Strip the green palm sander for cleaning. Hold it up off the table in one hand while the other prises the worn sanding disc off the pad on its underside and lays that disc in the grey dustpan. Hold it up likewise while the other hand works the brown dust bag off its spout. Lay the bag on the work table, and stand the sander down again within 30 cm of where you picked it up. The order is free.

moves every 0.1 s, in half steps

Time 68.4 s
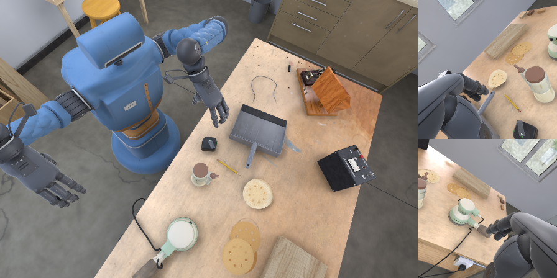C565 R413646283500600500574500433096t517487622i529606624m506607625r482607621e344656301 L508663349500600500426500567096t517513622i529394623m506393625r482393621e514645435

R499496504t500498499i500502499m500503499r500503499 L499498504
Rt499492497i501507497m500514496r499514494
Ri501506498m500514496
Ri501506497m500512496r499513493
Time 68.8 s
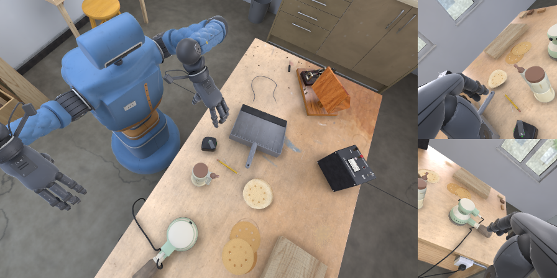C565 R413646283500600500574500433096t516481619i530611621m506620621r481619616e344656301 L508663350500600500426500567096t517513622i529394623m506393625r482393621e514645435

Ri501507497m500507498r499513492
Ri501510495m500506499
Ri501511494m500505499r499507496
Ri501508495m500504499r500504498
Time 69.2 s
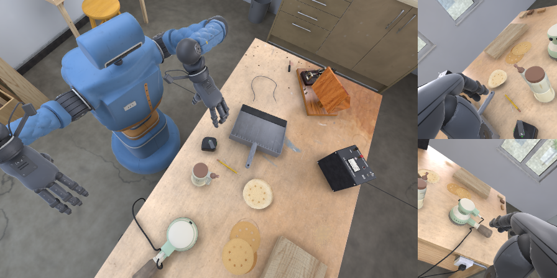C565 R413646283500600500574500433096t516479619i531622615m506628619r479632608e344656301 L508663350500600500426500567096t517513622i529394623m506393625r482393621e514645435

hold
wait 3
R499496504
R500494506
hold
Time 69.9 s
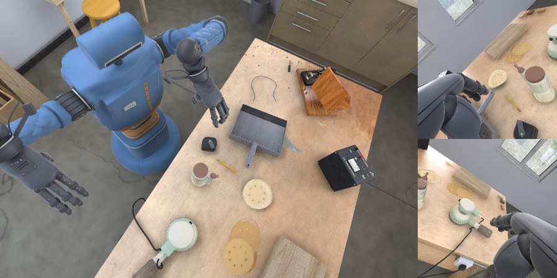C565 R413646283500600500574500433096t516479619i531623615m506630619r479633608e344655301 L508663350500600500426500567096t517513622i529394623m506393625r482393621e514645435

hold
hold
R507502502496496499500
R517506501490492501500
R529514497484488501500
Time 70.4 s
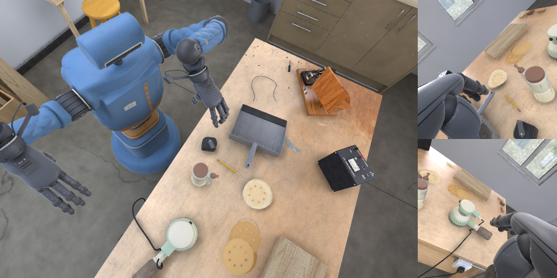C565 R415647283500600497576498435096t516479619i531623615m506630619r479633608e344656300 L508663350500600500426500567096t517513622i529394623m506393625r482393621e514645435

R538520494479482498500
R546526492475478500500
R549528491473478500500
R550528493472478498500e514524483
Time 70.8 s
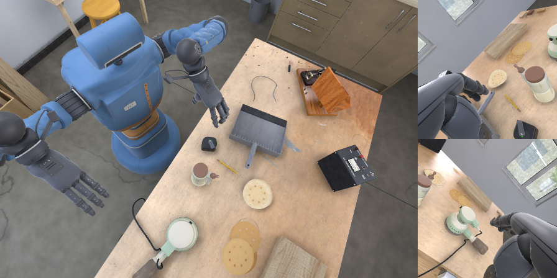C565 R425653280501598479585488449096t516479619i531624614m506630619r479633608e345659298 L508663350500600500426500567096t517513622i529394623m506393625r482393621e514645435

R550526493472476498500
R549528491470476499500
R548528491470476499500
R548528491473478500500
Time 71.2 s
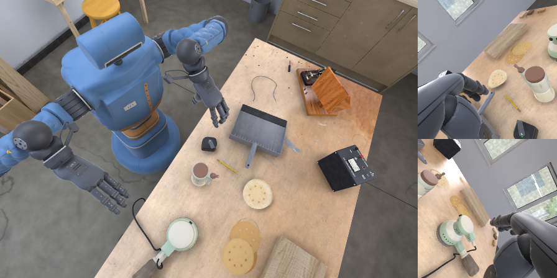C565 R436659276507591459593478469096t516479619i531624614m506630619r479633608e347664295 L508663350500600500426500567096t517513622i529394623m506393625r482393621e514645435

R548528491473478500500
R549530491472476498500
R549530491472476498500
R547530489473476500500
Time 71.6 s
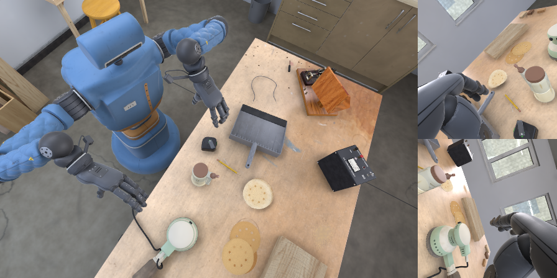C565 R447666273516580443596474491096t516479619i531624614m506630619r479633608e348668293 L508663350500600500426500567096t517513622i529394623m506393625r482393621e514645435

R547530489471476501500
R547530489470478499500e508514493
R549528491472478498500
R549528489472476498500
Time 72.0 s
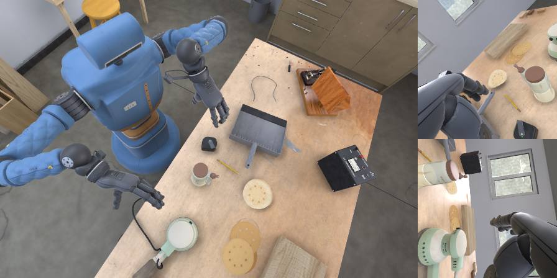C565 R459672270527567431596474513096t516479619i531624614m506630619r479633608e350671292 L508663350500600500426500567096t517513622i529394623m506393625r482393621e514645435

R547530489473476500500
R546530487473476500500
R546530487470476499500
R544532488470476499500
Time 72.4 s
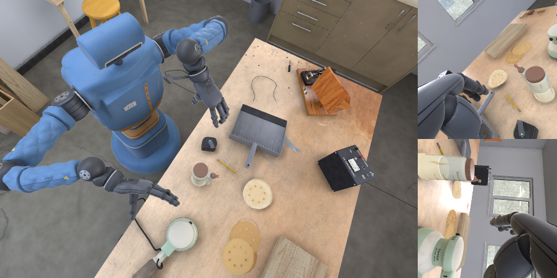C565 R470679266541551424591480535096t516479619i531624614m506630619r479633608e354676290 L508663350500600500426500567096t517513622i529394623m506393625r482393621e514645435

R541536489472478498500
R531542490473478500500
R518550492471476501500
R510554493472476498500
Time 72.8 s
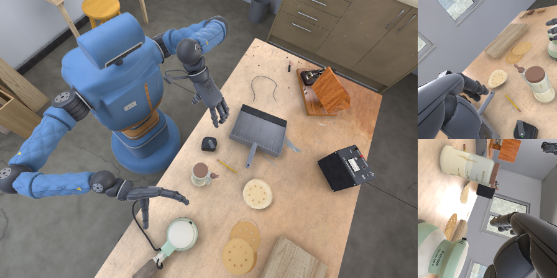C565 R477688263554535423583489554096t516479619i531624614m506630619r479633608e355681289 L508663350500600500426500567096t517513622i529394623m506393625r482393621e514645435

R505558494472476498500e491520499
R503556495473478500500
R505550494475480501500
R503538497483486499500
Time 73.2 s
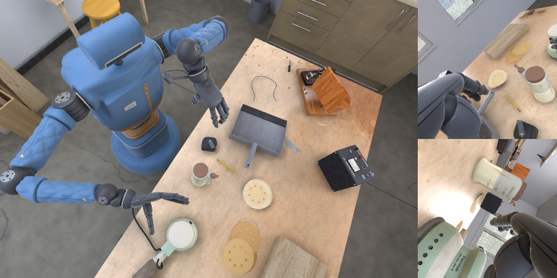C565 R479701261567520428573502568096t516479619i531624614m506630619r479633608e353684288 L508663350500600500426500567096t517513622i529394623m506393625r482393621e514645435

R503524501489492499500
R501510502494496500500
R499500503498498501500
hold
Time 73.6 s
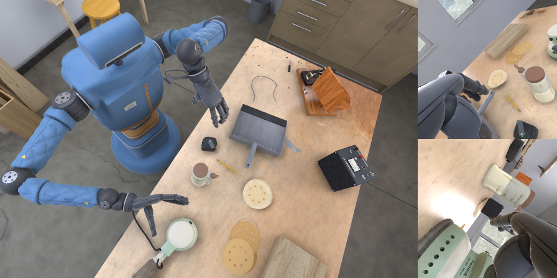C565 R479704261570515430570505571096t516479619i531624614m506630619r479633608e353685288 L508663350500600500426500567096t517513622i529394623m506393625r482393621e514645435

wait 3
L499496504
hold
L500496506
hold
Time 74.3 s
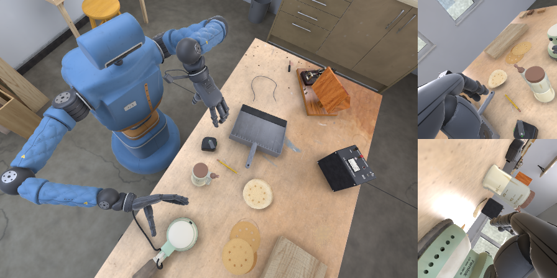C565 R479704261570516430570505571096t516479619i531624614m506630619r479633608e353685288 L508662350500600500426500567096t517513622i529394623m506393625r482393621e514645435

hold
hold
R508502498500498500500
R513506489
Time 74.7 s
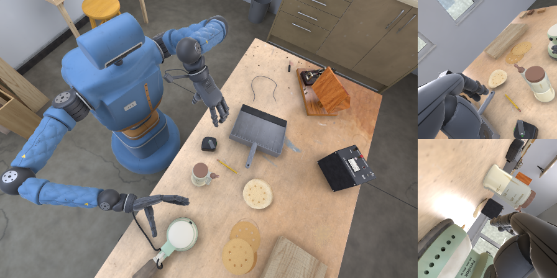C565 R480705260571516431569505572096t516479619i531624614m506630619r479633608e354684288 L508662350500600500426500567096t517513622i529394623m506393625r482393621e514645435

R524510478500496500500
R532512469500496500500
R535510466
R537510465
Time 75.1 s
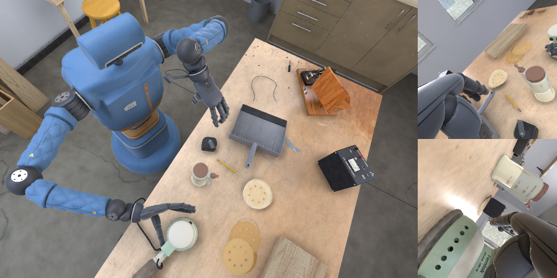C565 R487708253572516432568505573096t516479619i531624614m506630619r479633608e363679288 L508662350500600500426500567096t517513622i529394623m506393625r482393621e514645435

R535506470
R530502476
R523502480
R518502484 L499496503
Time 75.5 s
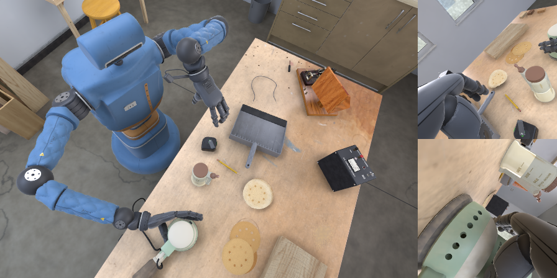C565 R494709247572516432568505573096t516479619i531624614m506630619r479633608e373677288 L508662350500600500426500567096t517513622i529394623m506393625r482393621e514645435

R512502490
R507498496
hold
hold
hold
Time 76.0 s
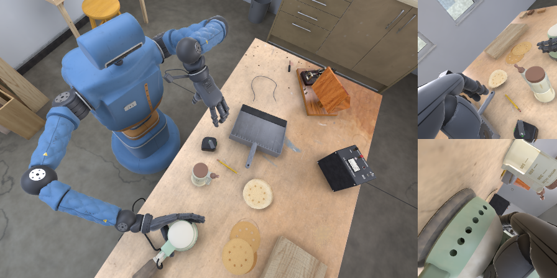C565 R495710246572516432568505573096t516479619i531624614m506630619r479633608e376677288 L508662350500600500426500567096t517513622i529394623m506393625r482393621e514645435

Rt501511505i499490506m500487506
Rt502515505i499487507m500486506
Rt503523506i499487507m500486506
R499496504500498500500t502519504i499486505m500485504
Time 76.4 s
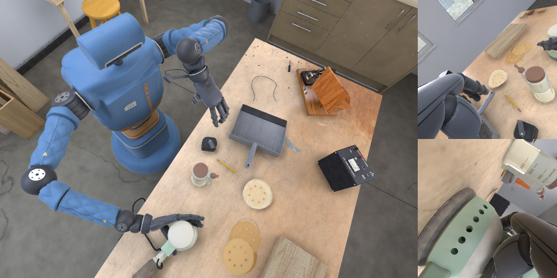C565 R495709245572516432568505573096t518493623i530612621m506614625r479633608e376676288 L508662350500600500426500567096t517513622i529394623m506393625r482393621e514645435

Rt500497500i499486505m500485504
R505498509498500501500i499486505m500485503
Ri499486504m500485502
R500498500t499499500i499488503m500485501
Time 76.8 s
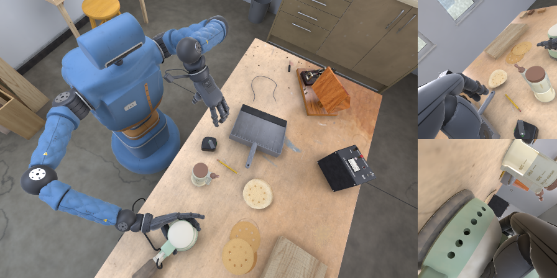C565 R496709246573516433567505574092t518488622i528599626m506594629r479633608e376676288 L509662350500600500426500567096t517513622i529394623m506393625r482393621e514645435

Rt499502501i499492502m500485500
Ri500496501m500485499 L499498503
Rt499501500m500485498
Rt499501500m500486497
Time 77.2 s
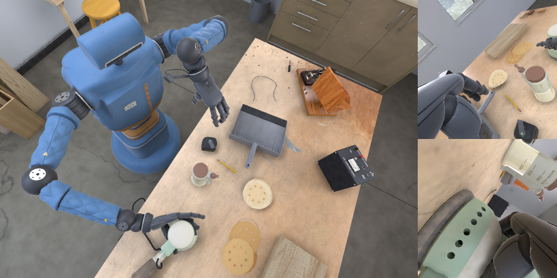C565 R496709246573516433567505574081t518489623i528598626m506574628r479633608e376677288 L509662350500600500426500567096t517513622i529394623m506393625r482393621e514645435

R497496497
R497488497m500486496
R497476497t500499500i499494502m500487495
R495458497i499492502m500487495
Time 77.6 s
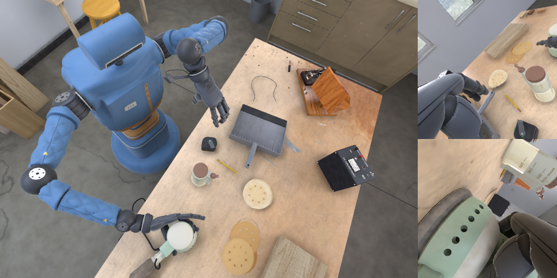C565 R495708245572517432568506573077t518486622i528595627m506564625r479633608e376675288 L509662350500600500426500567096t517513622i529394623m506393625r482393621e514645435

R497440503i499493501m500487494
R500436508t496504501m500487494
R499448511 L498496507
R500470506
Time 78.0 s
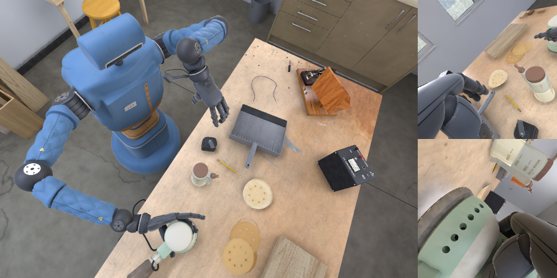C565 R495699246572515432568505573075t520485621i527590627m506562625r479633608e376669290 L508662350500600500426500567096t517513622i529394623m506393625r482393621e514645435

Ri500497501m500487494
Ri500496501
R497490505499500504500
hold
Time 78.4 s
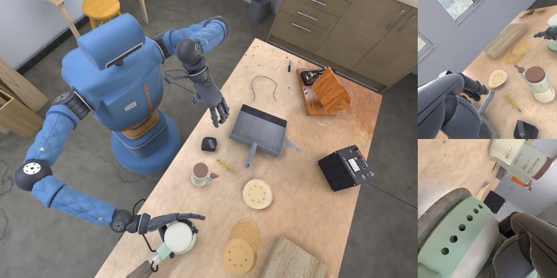C565 R495699245572516432568505573076t520484621i528591628m506561625r479633608e376668290 L508662350500600500426500567096t517513622i529394623m506393625r482393621e514645435

hold
hold
hold
R500492508
hold
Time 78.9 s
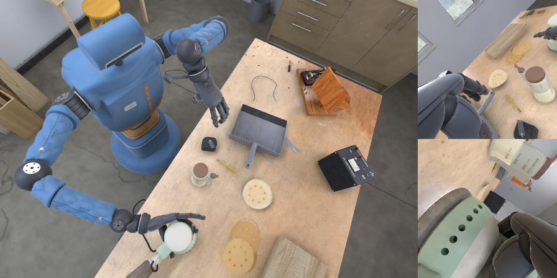C565 R495698245572515432568505573076t520484621i527591628m506561625r479633608e376668290 L508662350500600500426500567096t517513622i529394623m506393625r482393621e514645435

Ri499494501
hold
hold
R492490507505508496500 L499492504497498503500t500495501i499505501m500506500r501506500
R483484507509514489500 L497484505494496508500t500489502i499511501m500511500r501511500
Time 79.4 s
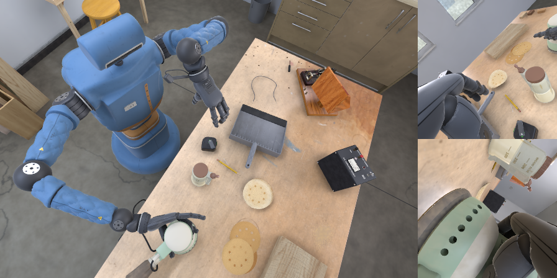C565 R495698245571515431570503572076t520484621i527590628m506561625r479633608e374670290 L508662350499600500425500566096t517511622i529396624m506395625r482395621e514645435

R482470516517508486500 L497472505490494514500t500490501i499511501m500512500r501512500
R488448529522496485500 L497462505487494519500t500488500i499512500m500512500r501512500
R496432541526490481500 L498456507484492524500t500489500i499512500m500512500r501512500
R494434542528490483500 L498456507483490526500t500488500i499511500m500512500r501512500
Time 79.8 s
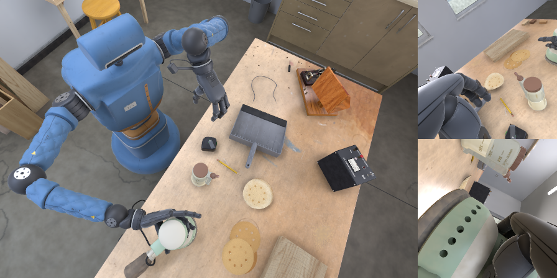C565 R492691249572517433569483570075t519483621i527589628m506561625r479633608e368674288 L507655349486598490422495563068t517496624i527412625m506411625r484411621e515644436

R491438538530488482500 L497456503483490526500t500486500i499511500m500512500r501512500
R491438537530488482500 L496456501483490524500t500488500i499512500m500512500r501512500
R491438538530488482500 L494456502483490524500t500490500i499512500m500512500r501512500
R492436540528490483500i499494500 L495456506483490524500t500491500i499506500m500505500r500505500
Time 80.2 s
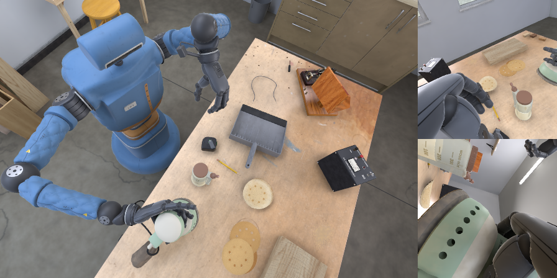C565 R491679257580519444559457569075t519483620i527587628m506561624r479633608e364672289 L506645348468592476419487558039t517482624i526427625m506426625r485426621e515644437

R491438538530490482500i499493500 L495456506483490526500t500493500i500505500m500505500r500505500e500498506
R493440538530490482500i499493500 L497456503481488527500t500497500m500504500
R491440538530488482500 L495456504481488525500t500501500m500501500
R491438537530488482500i500496500 L495456506483490524500t500496499i500504499m500502499
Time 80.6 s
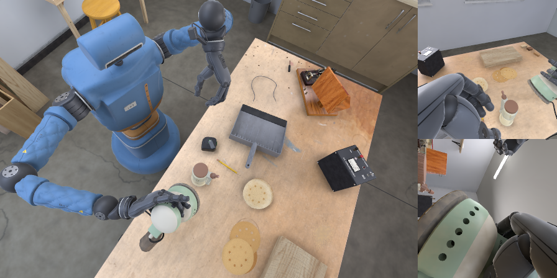C565 R489668264587519454546435561072t518483620i527581628m506560624r479633608e361674289 L505636348454580461418479553028t517476624i525432625m506431625r485431621e515644440

R491438538529490480500i500496500m500489494 L495456506483490524500t500498500i500501500m500501500
R492440540530490482500 L495456504483490526500i500499500
R490442541530490482500e501514497 L495458504483490526500
R489440543529490480500e503512497 L493458504483490524500i500499500
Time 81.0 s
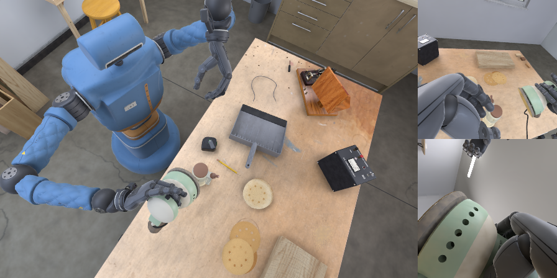C565 R488656271593514465531417547071t517483620i526580628m506560624r479633608e360677288 L504626347443564448419469550026t517474624i525432625m506432625r485431621e516644441

R490444547529488480500e508508498 L493456504483490524500
R490444547531488480500e510498499 L495458504483490524500
R490444547532490482500e508496500 L494462502483490526500
R490446547532490482500e510498499 L493470498483490526500
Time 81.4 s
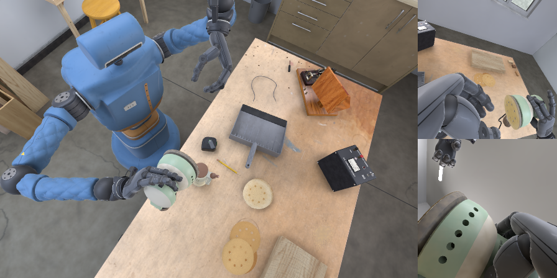C565 R486646281597507475514405530071t516483620i526579628m506560624r479633608e360678288 L502617347437545437422460549026t517474624i525432625m506432625r485431621e517644442

R491446545531490480500e515492500 L492482488483490524500
R490446543531490480500e517488501 L490494480483490524500
R489446545532488482500e517486501 L490506476483492524500
R489446545532488482500e520488502 L492512475484492522500
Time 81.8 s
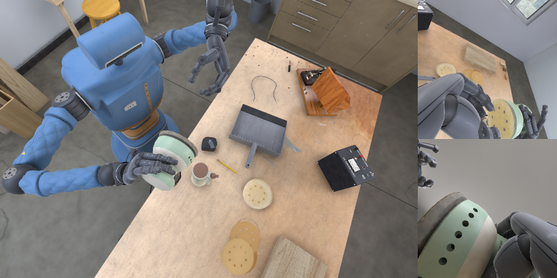C565 R484636290599497484498400508071t515483620i526579628m506560624r479633608e362676288 L501615341435524428427452549026t517474624i525432625m506432625r485431621e520648443

R491448545532490482500e525488500 L493512479488494516500
R491448545531490480500e530488501 L494506487493496511500
R489448543529490480500e534488500
R492454540526492483500i500495500e531486505
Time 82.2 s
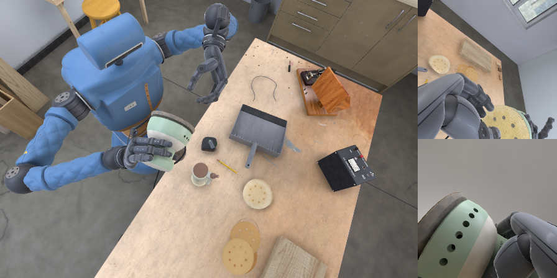C565 R482626300598485490483402486071t514483620i526579628m506560624r479633608e367674288 L500617337436514424430449549026t517474624i525432625m506432625r485431621e522651442

R494464529522494489500i499493499e526488502
R496474520517496493500i499492499e521492502
Ri499493499e511496501
R498490507506500498500t503506503i499494500
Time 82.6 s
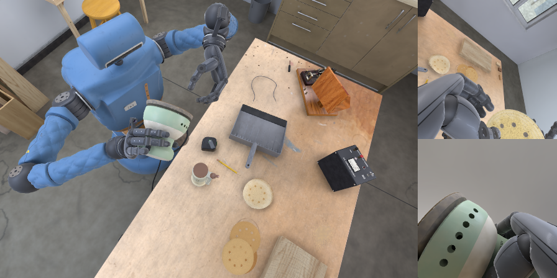C565 R482622304597479491478406476068t514483620i526575628m506560624r479633608e370672289 L500617337436514424430449549026t517474624i525432625m506432625r485431621e522651443

R499492503i499493500
hold
R497490503506500500500
hold
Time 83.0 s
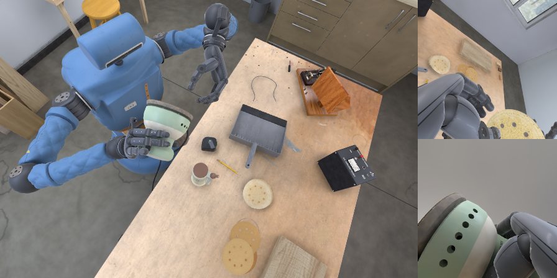C565 R482622304597479491477406475069t514482620i526575628m506560624r479633608e370673289 L500617337436515424430449549026t517474624i525432625m506432625r485431621e522651443

L495496504
hold
hold
L497496505
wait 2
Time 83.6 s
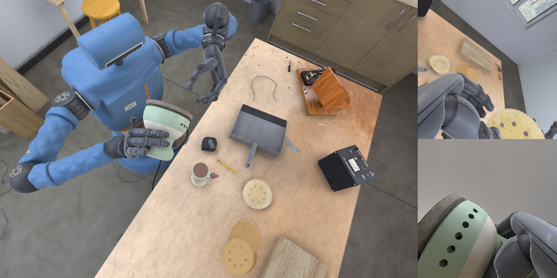C565 R481622304597479491477406474069t514482620i526575628m506560624r479633608e370673289 L500617337436515424430449549026t517474624i525432625m506432625r485431621e522651442

L499502496496502501500
L500510485493504504500
L498518473491506505500
L496522466491508505500
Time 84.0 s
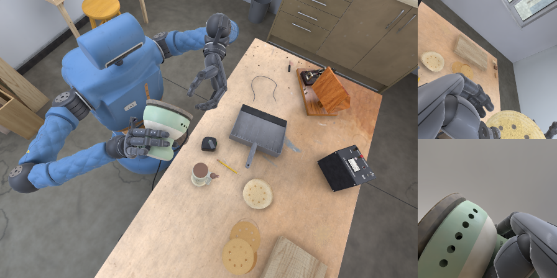C565 R482622304597479491477406474069t514482620i526575628m506560624r479633608e370673289 L499620333433509426433449554026t517474624i525432625m506432625r485431621e523654441

L494520466490506503500
L493514471492504502500
L489508478
L487502485
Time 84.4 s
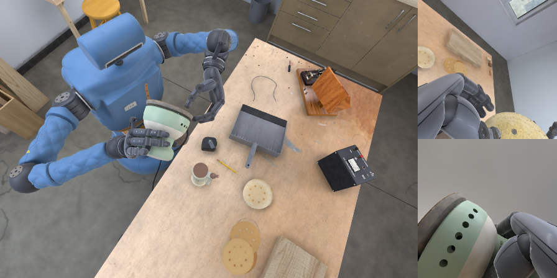C565 R482622304597479491477406474069t514482620i526575628m506560624r479633608e370673289 L498623326431505428435450558026t517474624i525432625m506432625r485431621e524658436

L486496494
L484492503
L487490511
L492490513e498492507
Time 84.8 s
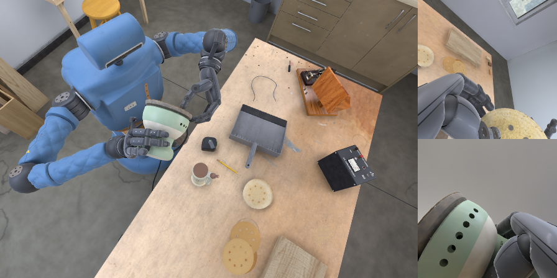C565 R481622304597479491477406474069t514482620i526575628m506560624r479633608e370673289 L495622326431505427435450558026t517474624i526431625m506432625r485431621e523657435

R501492504 L495490516e500496508
R501492504 L496488520
L498490520i500502500
L495490518500500500500
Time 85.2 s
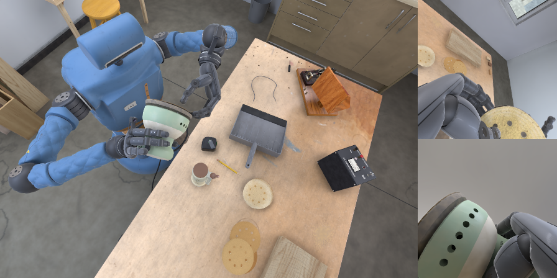C565 R481622304597479491477406474069t514482620i526575628m506560624r479633608e370673289 L495621329431505427435450558027t517474624i525431625m506431625r485431621e523656437

L490492514505494503500i500502500
L487496511508486506500
L483500507513480507500
L485502505515474508500i500499500
